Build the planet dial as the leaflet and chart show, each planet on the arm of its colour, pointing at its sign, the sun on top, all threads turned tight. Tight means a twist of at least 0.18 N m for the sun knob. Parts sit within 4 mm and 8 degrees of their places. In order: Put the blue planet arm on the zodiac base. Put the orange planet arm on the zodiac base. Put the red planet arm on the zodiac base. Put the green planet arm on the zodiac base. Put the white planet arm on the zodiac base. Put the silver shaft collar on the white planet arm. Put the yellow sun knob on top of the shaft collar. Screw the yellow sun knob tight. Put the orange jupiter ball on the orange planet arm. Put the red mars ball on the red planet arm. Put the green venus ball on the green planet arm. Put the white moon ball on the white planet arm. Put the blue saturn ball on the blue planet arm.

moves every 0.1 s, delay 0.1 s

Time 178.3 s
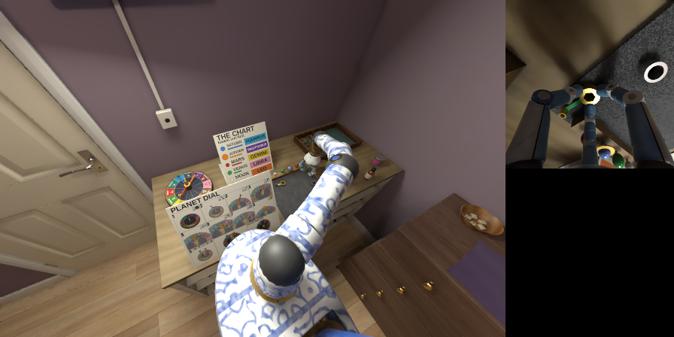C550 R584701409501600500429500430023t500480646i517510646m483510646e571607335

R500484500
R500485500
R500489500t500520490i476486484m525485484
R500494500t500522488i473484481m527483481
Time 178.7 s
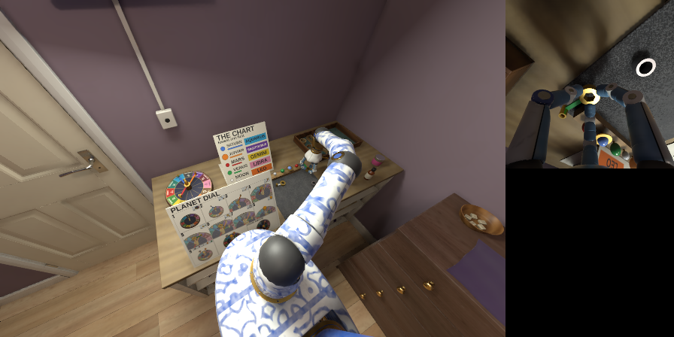C550 R584695409501600500429500430023t500480646i517510646m483510646e571604334

Rt500525486i471483478m530482478
hold
Ri471483479
hold
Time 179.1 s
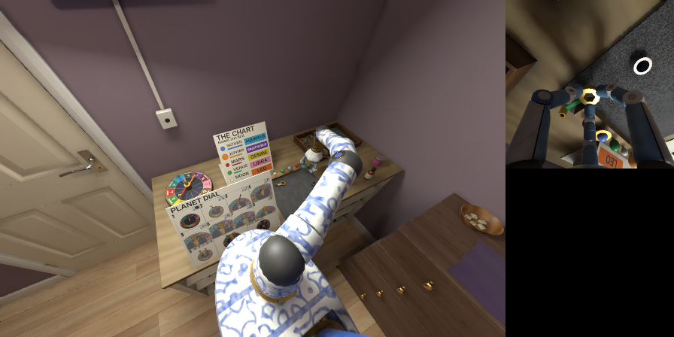C550 R584694409500600500429500430023t500480646i516510645m483510646e571603334

hold
hold
R499499499
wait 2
R500500500
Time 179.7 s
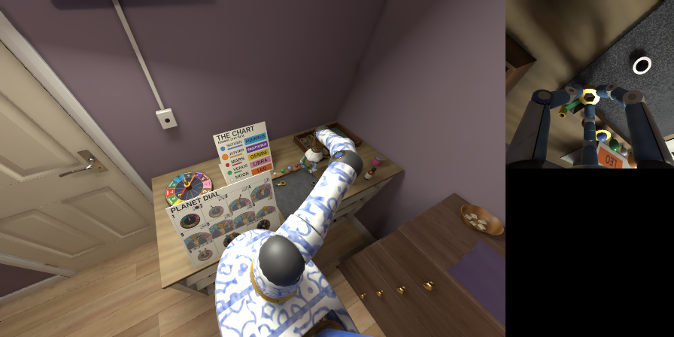C550 R583694409500600500429500430023t500480646i516510645m483510646e571603334

hold
R499496500
R498490500
R490483498500503500500
R479477496500506500500
R467476494500509500500i472482480
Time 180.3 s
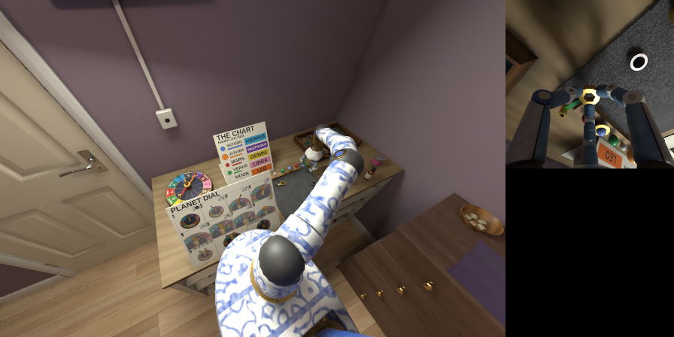C550 R582691409501600500428500431023t500480646i516510645m483510646e571600333

R458479492500512501500
R452481491500513501500e489472496
R450482491499514501500e486475497
R449482490499514501500e483476500
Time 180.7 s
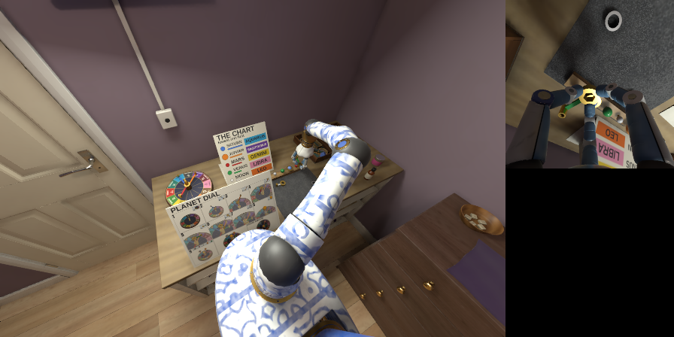C550 R565682406501600501418501443023t500480646i516509645m483510646e567587331

R449482491499514500500e481476500
R449482491499514500500e479477500
R450482491499514501500
R450482491500513501500
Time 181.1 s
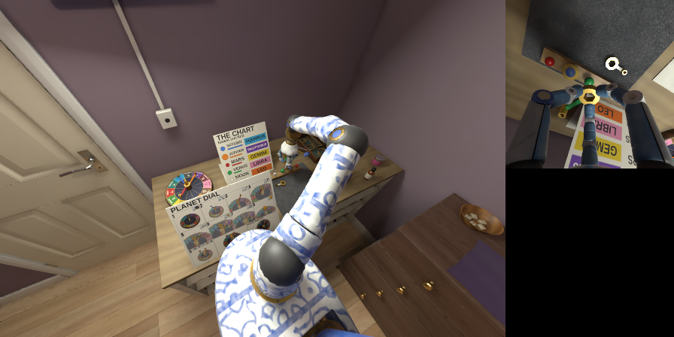C550 R544674402501600500408501462023t500480646i516509645m483510646e559576331

R450482490500513501500
R450483490499514501500
R450483491499514501500
R450483491499513500500
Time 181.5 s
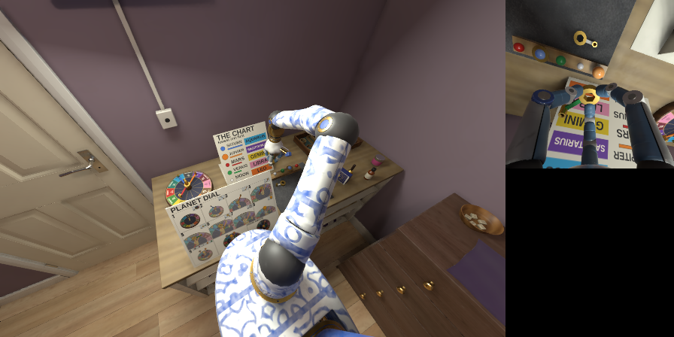C550 R521666398500600500401500484023t500480646i516509645m483510646e546566331

R450483490500513500500
R450486490500514500500e475491501
R450491490499514501500
R449498491499514501500
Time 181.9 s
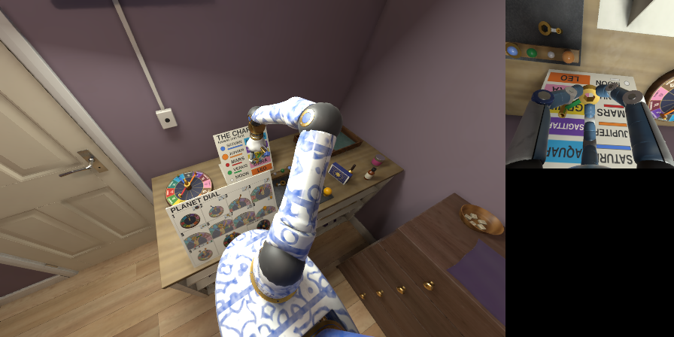C550 R502660395501600500400501501023t500480646i516509645m483510646e537562331

R449504491500514501500
R448507490500513500500
R449509490500513500500
R448509490500514500500
